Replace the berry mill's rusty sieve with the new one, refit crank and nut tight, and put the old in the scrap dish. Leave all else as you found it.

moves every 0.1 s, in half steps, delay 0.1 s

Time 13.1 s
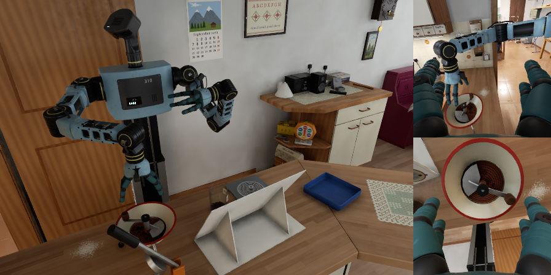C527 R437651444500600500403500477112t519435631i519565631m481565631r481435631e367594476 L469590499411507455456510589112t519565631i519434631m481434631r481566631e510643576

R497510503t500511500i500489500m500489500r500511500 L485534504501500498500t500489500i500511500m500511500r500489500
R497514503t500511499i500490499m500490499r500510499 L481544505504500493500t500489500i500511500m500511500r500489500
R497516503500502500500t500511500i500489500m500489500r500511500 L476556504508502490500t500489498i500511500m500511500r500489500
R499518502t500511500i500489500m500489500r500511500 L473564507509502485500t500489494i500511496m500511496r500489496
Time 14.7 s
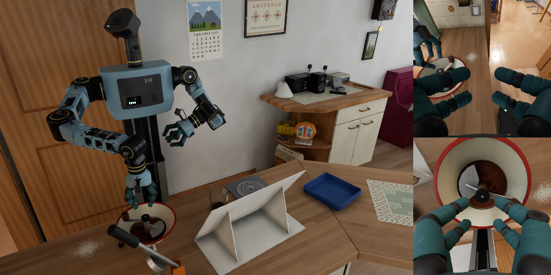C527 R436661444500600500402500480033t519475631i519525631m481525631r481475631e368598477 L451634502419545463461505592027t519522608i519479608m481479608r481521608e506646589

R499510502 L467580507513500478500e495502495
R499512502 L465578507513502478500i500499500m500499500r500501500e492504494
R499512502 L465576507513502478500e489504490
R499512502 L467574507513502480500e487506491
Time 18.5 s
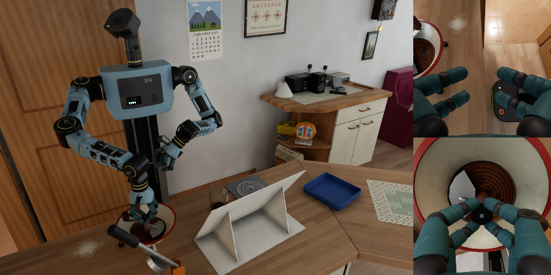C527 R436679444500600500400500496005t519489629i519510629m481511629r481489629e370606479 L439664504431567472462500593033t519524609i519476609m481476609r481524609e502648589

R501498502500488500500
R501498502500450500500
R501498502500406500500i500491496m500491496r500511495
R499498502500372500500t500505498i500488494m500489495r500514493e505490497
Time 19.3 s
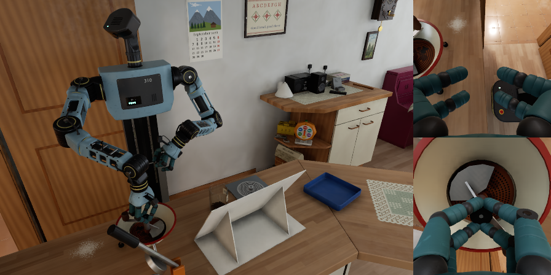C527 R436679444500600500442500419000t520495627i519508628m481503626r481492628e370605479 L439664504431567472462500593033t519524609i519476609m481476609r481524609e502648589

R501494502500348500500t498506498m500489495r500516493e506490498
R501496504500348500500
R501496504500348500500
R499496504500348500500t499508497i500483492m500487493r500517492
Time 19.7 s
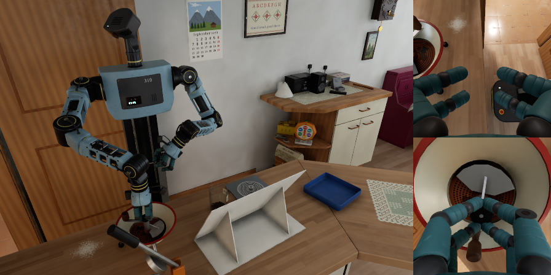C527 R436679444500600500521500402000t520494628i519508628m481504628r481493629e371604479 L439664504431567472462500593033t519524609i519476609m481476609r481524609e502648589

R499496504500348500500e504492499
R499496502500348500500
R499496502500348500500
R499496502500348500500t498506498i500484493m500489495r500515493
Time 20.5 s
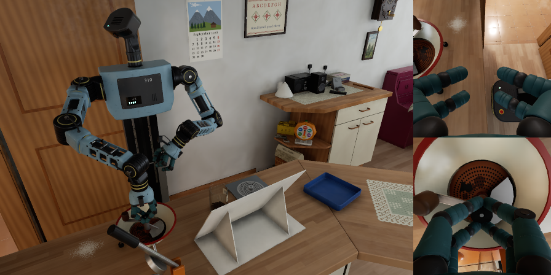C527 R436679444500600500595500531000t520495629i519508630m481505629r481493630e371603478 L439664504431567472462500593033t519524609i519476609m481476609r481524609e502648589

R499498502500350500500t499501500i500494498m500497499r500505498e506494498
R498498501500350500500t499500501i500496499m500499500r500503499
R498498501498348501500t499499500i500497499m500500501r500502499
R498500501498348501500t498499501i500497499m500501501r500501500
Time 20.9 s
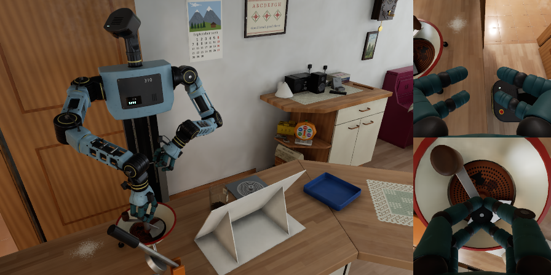C527 R436678444500600500542500591000t520494630i519509631m481506630r481492630e371602478 L439664504431567472462500593033t519524609i519476609m481476609r481524609e502648589

R498500501498348501500t498498500i500498499m500501500e506494498
R498500501500348500500t499498501m500502500r500501500
R498500501500356500500i500499500r500499500
R498500501500394500500t499498501
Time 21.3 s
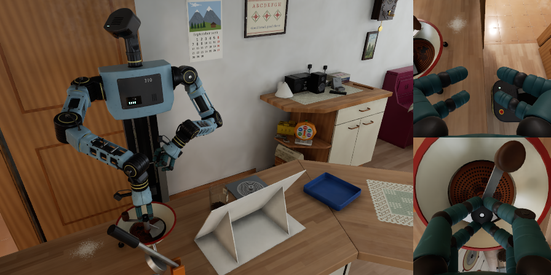C527 R436678444500600500461500592000t520493630i519509631m481507630r481492630e371601478 L439664504431567472462500593033t519524609i519476609m481476609r481524609e502648589

Rm500502501
hold
hold
hold
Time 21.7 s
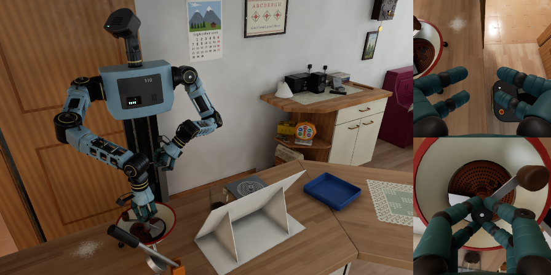C527 R436678444500600500431500572000t520493630i519509631m481507630r481492630e371601478 L439664504431567472462500593033t519524609i519476609m481476609r481524609e502648589

hold
Rt499497501i500500499m500503501
Rt499495501i500502500m500505501r500496501
Rt499492501i500505500m500508501r500494501
Rt499492501i500506500m500509501r500493501
Rt499494501m500509502r500493501
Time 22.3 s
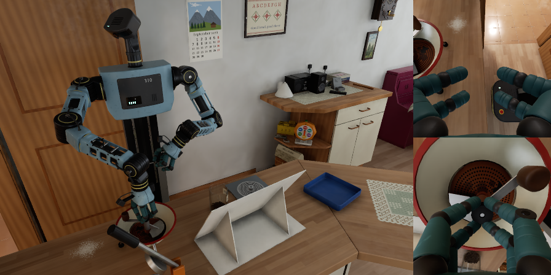C527 R437678444500600500431500572005t519490631i519511631m481508630r481490631e371601478 L439664504431567472462500593033t519524609i519476609m481476609r481524609e502648589

Ri500505501m500509502r500496500
R495498503500524500500t500496500i500509501m500512502r500496500
R495498503500568500500i500509501m500512502
R499498502500612500500i500505501m500507501e504498501
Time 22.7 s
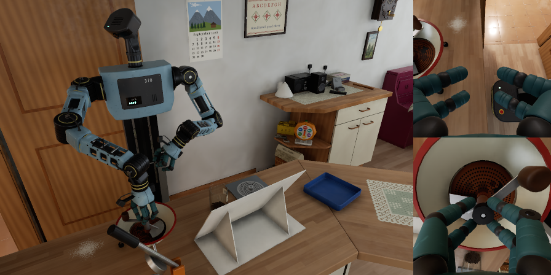C527 R436679444500600500432500574016t519483631i519516631m481516631r481484631e371601478 L439664504431567472462500593033t519524609i519476609m481476609r481524609e502648589

R501500502500638500500i500499500m500500499
R501500504500648500500i500498500m500497499
R499500502500650500500
R499498504500650500500m500497500
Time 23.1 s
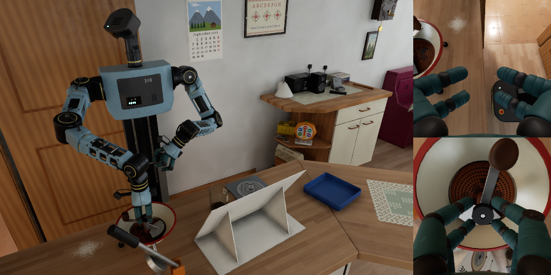C527 R436679444500600500492500600022t519481631i519520631m481521631r481482631e371601478 L439664504431567472462500593033t519524609i519476609m481476609r481524609e502648589

R499498502500652500500e504502501
R499498502500652500500m500499500
R499498502500652500500
R499500502500650500500
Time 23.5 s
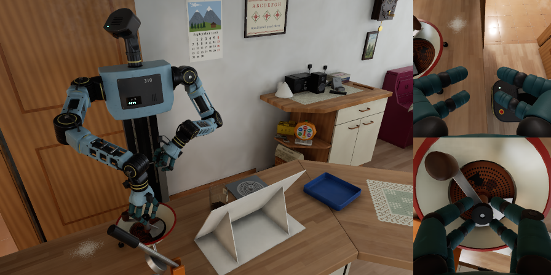C527 R436678444500600500568500573022t519481631i519519631m481519631r481482631e371602478 L439664504431567472462500593033t519524609i519476609m481476609r481524609e502648589

R499500502500650500500e501504502
R499498502500652500500
R499498502500652500500
R499498502500652500500
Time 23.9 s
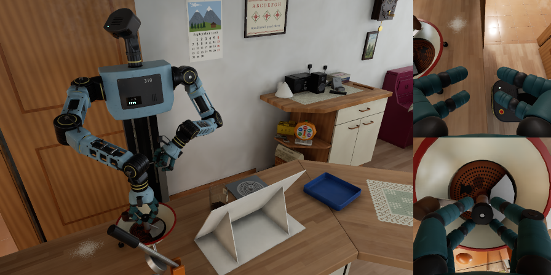C527 R436679444500600500600500499022t519481631i519519631m481519631r481482631e371603478 L439664504431567472462500593033t519524609i519476609m481476609r481524609e502648589

R499500502499652498500e500500500
R499500502499652498500
R499500502500650500500
R499498502500650500500
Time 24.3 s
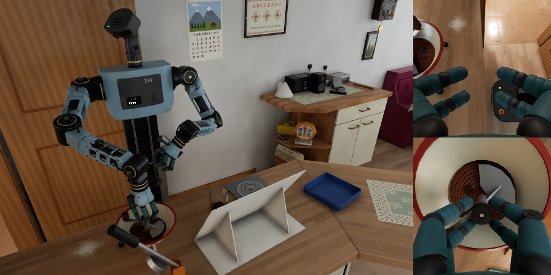C527 R436679444500600500566500425022t519481631i519519631m481519631r481482631e371603478 L439664504431567472462500593033t519524609i519476609m481476609r481524609e502648589

R499498502500650500500
R499498504500652500500e501506502
R499498504500652500500
R499498502500652500500t500502499i500496499m500497499r500504499
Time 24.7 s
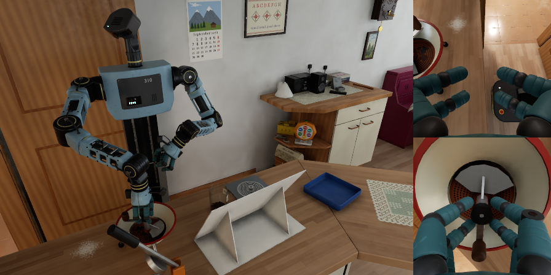C527 R436679444500600500489500401022t519481631i519519631m481519631r481482631e370605479 L439664504431567472462500593033t519524609i519476609m481476609r481524609e502648589

R499500502500652500500t500506498i500491497m500492497r500509497
R499500502500652500500t500505500i500494500m500496500r500505500e502504501
R499500502500652500500m500497501r500504501
R499498502498626501500t500502501i500498501r500502501
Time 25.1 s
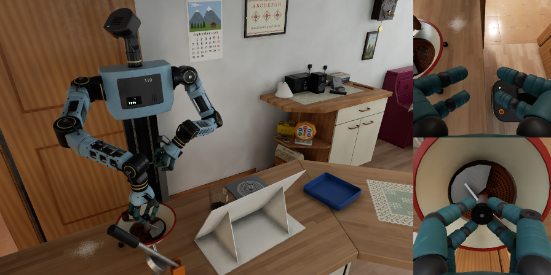C527 R436679444500600500419500441012t519485630i519514630m481514629r481487630e370606479 L439664504431567472462500593033t519524609i519476609m481476609r481524609e502648589

Rt500504501i500503501m500497501r500502501
Rt500501500i500499500m500499500r500501500
R499500502500510500500t500503498i500494497m500494497r500506497
R499500502500476500500t500505497i500488495m500490496r500511495
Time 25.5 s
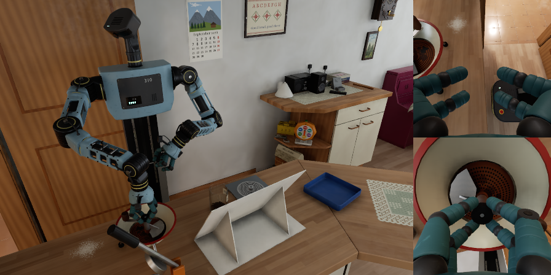C527 R436678444500600500400500491009t519488631i519514631m481513631r481488631e370606479 L439664504431567472462500593033t519524609i519476609m481476609r481524609e502648589

R498500501500430500500t500504498i500491497m500493497r500508497
R499498502500386500500t500504499i500491497m500494498r500508497e504494499
R499498502500362500500i500491497m500495498r500508497
R499498502500352500500t500505498i500490496m500493497r500510496
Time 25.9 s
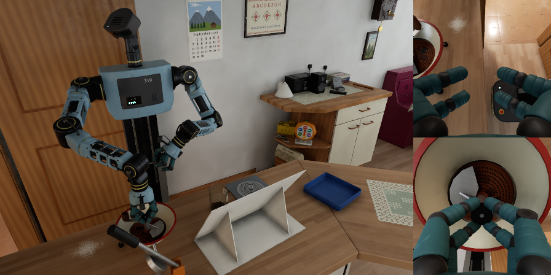C527 R436679444500600500407500465004t519490630i519511630m481509629r481490630e370606479 L439664504431567472462500593033t519524609i519476609m481476609r481524609e502648589

R499498502500350500500t499506498i500488496m500492497r500511496e505490497
R499498502500348500500i500488495m500491496r500511495
R499498502500348500500r500511495
R499498502500348500500i500488495r500511495
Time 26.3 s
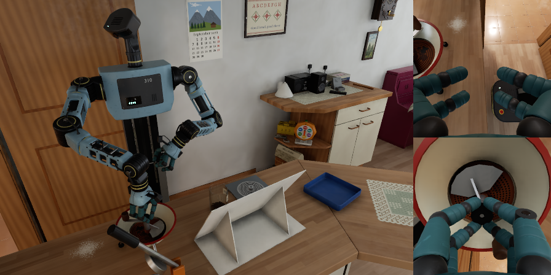C527 R436679444500600500462500408002t519491630i519510630m481508629r481492630e370604479 L439664504431567472462500593033t519524609i519476609m481476609r481524609e502648589

R499498502500348500500e508492498
R499498502500350500500
R499498502500350500500
R499498502500350500500
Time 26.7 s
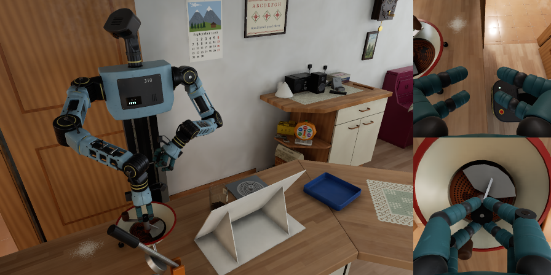C527 R436679444500600500543500410002t519491630i519509630m481508629r481492630e370603478 L439664504431567472462500593033t519524609i519476609m481476609r481524609e502648589

R499498502500348500500
R499498502500348500500e508492498
R499498502500348500500
R499498502498348501500
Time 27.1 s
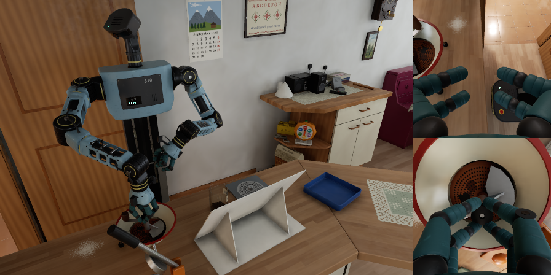C527 R436679444500600500596500471002t519491630i519509630m481508629r481492630e371603478 L439664504431567472462500593033t519524609i519476609m481476609r481524609e502648589

R499498502498348501500
R499498502498348501500
R499498502500348500500e506496500
R499498502500350500500
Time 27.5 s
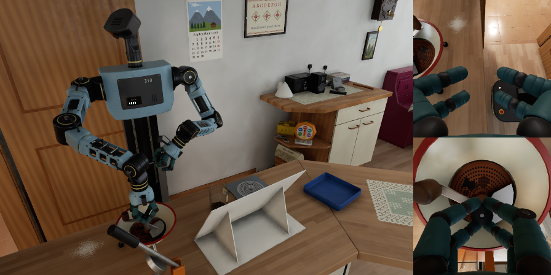C527 R436679444500600500586500551002t519491630i519509630m481508629r481492630e371602478 L439664504431567472462500593033t519524609i519476609m481476609r481524609e502649589

R499498502500350500500
R499498502498348501500
R499498502498348501500e504494499
R499498502498348501500
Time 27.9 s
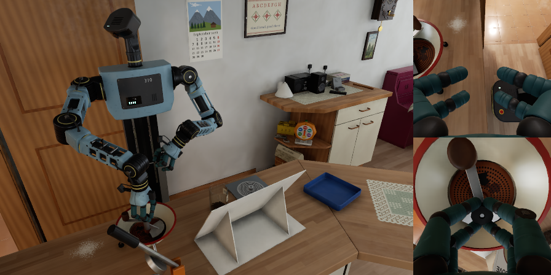C527 R436679444500600500520500598002t519491630i519509630m481508629r481492630e371602478 L439664504431567472462500593033t519524609i519476609m481476609r481524609e502648589

R499498502500348500500
R499498502500374500500
R499498502500418500500
hold
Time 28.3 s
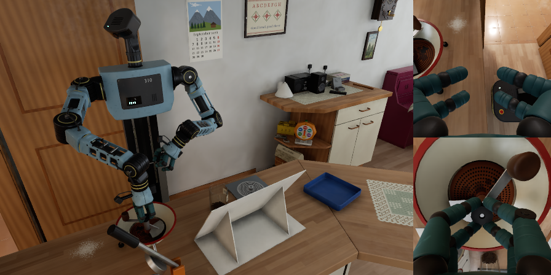C527 R436679444500600500443500582002t519491630i519509630m481508629r481492630e371601478 L439664504431567472462500593033t519524609i519476609m481476609r481524609e502648589

hold
hold
hold
hold
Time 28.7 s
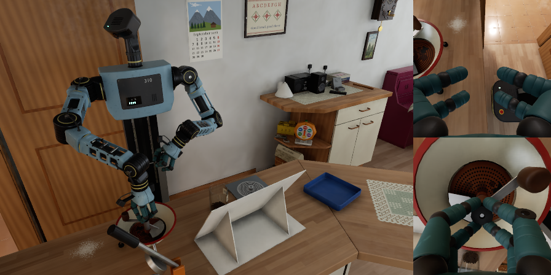C527 R436679444500600500430500571002t519491630i519509630m481508629r481492630e371601478 L439664504431567472462500593033t519524609i519476609m481476609r481524609e502648589

Rt500503499i500493497m500495498r500507497
Rt500497500i500500499m500502500r500499499
Rt500494501i500506501m500507502r500493501
Rt499493501i500506501m500507502r500493501
Rt499494501i500506501m500508502r500493501
R499498502500506500500t500494501i500509501m500509501r500491501
R499498502500542500500m500505500
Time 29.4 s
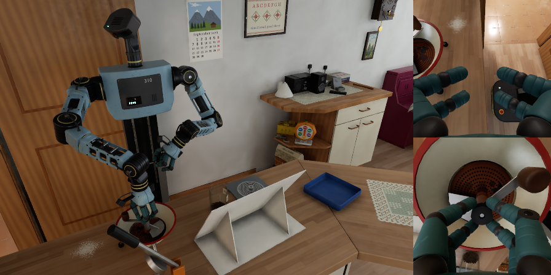C527 R436678444500600500430500571013t518485631i519514631m481514631r481486631e371601478 L439664504431567472462500593033t519524609i519476609m481476609r481524609e502648589

R499498502500584500500t500498500i500503500m500502500r500497500e502498501
R499498502500618500500
R499498502500634500500r500501500
R499498502500640500500i500499500r500501500e502502501
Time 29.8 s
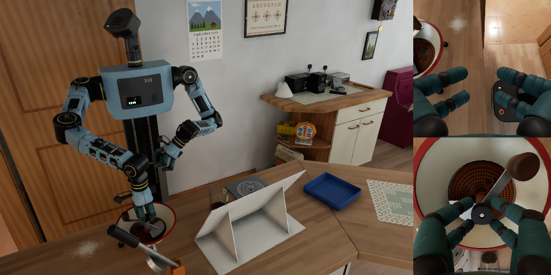C527 R436678444500600500458500591022t518481631i519520631m481519631r481480631e371601478 L439664504431567472462500593033t519524609i519476609m481476609r481524609e502648589

R499500502500640500500
R499500502500640500500
R499500502500640500500e502502501
R499498502500640500500
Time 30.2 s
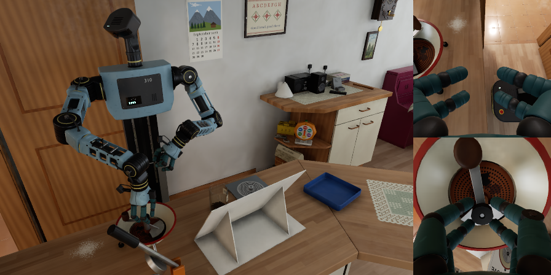C527 R436678444500600500533500594021t518481631i519519631m481519631r481481631e371602478 L439664504431567472462500593033t519524609i519476609m481476609r481524609e502648589

R499498502500642500500
R499498502500642500500
R499498502500642500500e502502501
R499498502500640500500
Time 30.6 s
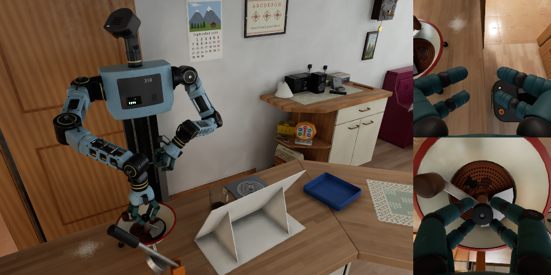C527 R436678444500600500590500544021t518481631i519519631m481519631r481481631e371603478 L439664504431567472462500593033t519524609i519476609m481476609r481524609e502648589

R499498502499640498500
R499498502499640498500
R499500502500640500500e502502501
R498500501500640500500
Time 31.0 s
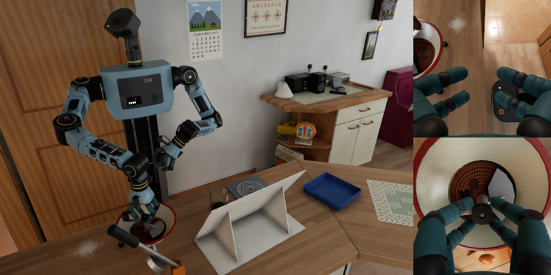C527 R436678444500600500595500469021t518481631i519519631m481519631r481481631e370603478 L439664504431567472462500593033t519524609i519476609m481476609r481524609e502648589

R499500502500640500500
R499498502500642500500
R499498502500642500500e501504502
R499498502500642500500
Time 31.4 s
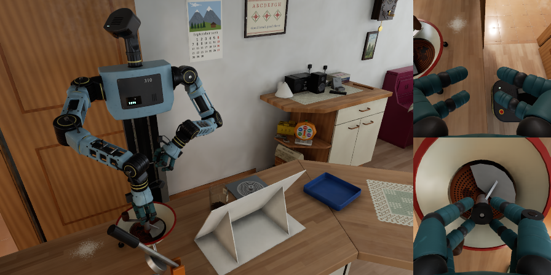C527 R436678444500600500546500411021t518481631i519519631m481519631r481481631e371604478 L439664504431567472462500593033t519524609i519476609m481476609r481524609e502648589

R499498502499640498500
R499498502500640500500
R499498502500640500500t500501500i500499500m500499500e502502501
R499500502500640500500t500503499i500494498m500494498r500506498
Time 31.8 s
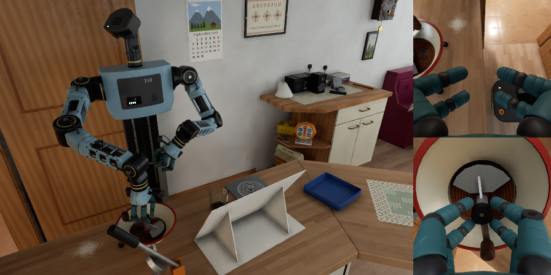C527 R436678444500600500471500404021t518481631i519519631m481519631r481481631e370605479 L439664504431567472462500593033t519524609i519476609m481476609r481524609e502648589

R501500502498640501500t500504500i500495500m500495500r500505500
R499500502498640501500t500504500i500495500m500495500
R499498502500634500500t500503501i500497501m500496501r500503501e501506502
R499498502500596500500t500504500i500496500m500496500r500504500
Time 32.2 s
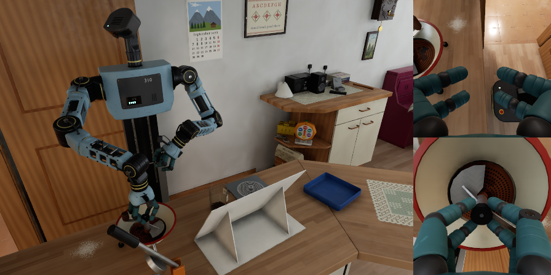C527 R436678444500600500412500452013t518485631i519514631m481514631r481485631e370605479 L439664504431567472462500593033t519524609i519476609m481476609r481524609e502648589

Rt500501500i500499500m500499500r500501500
Rt500503498i500495498m500494497r500505498
R499498502500496500500t500508497i500489496m500488495r500510496
R499498502500452500500t500510497i500487495m500485494r500513495
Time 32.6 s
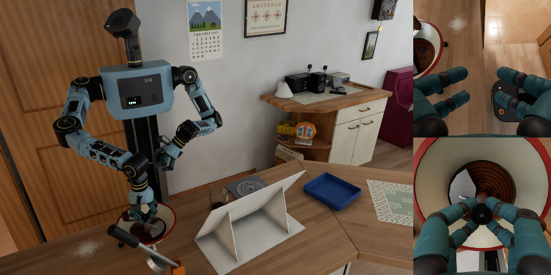C527 R436678444500600500400500491009t518486631i519512631m481513631r481488631e370606479 L439664504431567472462500593033t519524609i519476609m481476609r481524609e502648589

R499498502500406500500t500506498i500492497m500491497r500508497
R499496502500372500500e504492499
R499496502498356501500t500505499i500492497m500491497r500509497
R499498502499350498500t500506498i500491496m500490496r500510496
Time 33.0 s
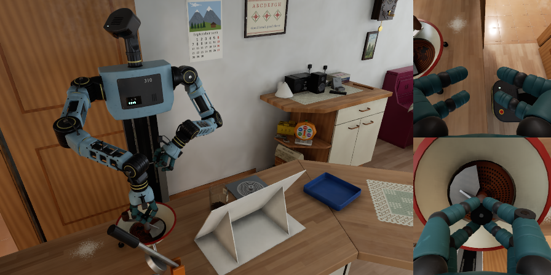C527 R436679444500600500411500455003t519490630i519509630m481509630r481490630e370606479 L439664504431567472462500593033t519524609i519476609m481476609r481524609e502648589

R499498502499350498500t500507497i500489495m500488495r500512495
R499498502500348500500e504494499
R499498502500350500500
R499496504500348500500
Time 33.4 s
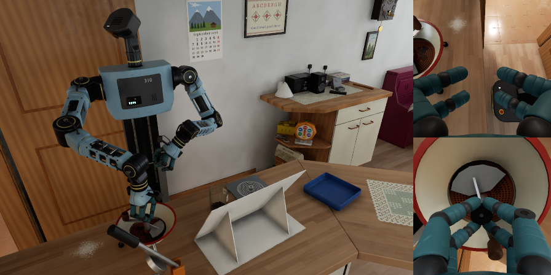C527 R436679444500600500472500404001t519491630i519508630m481508630r481491630e370605479 L439664504431567472462500593033t519524609i519476609m481476609r481524609e502648589

R499496502500348500500e504492499
R499496502500348500500
R499496502500348500500
R497496503500350500500e506492498
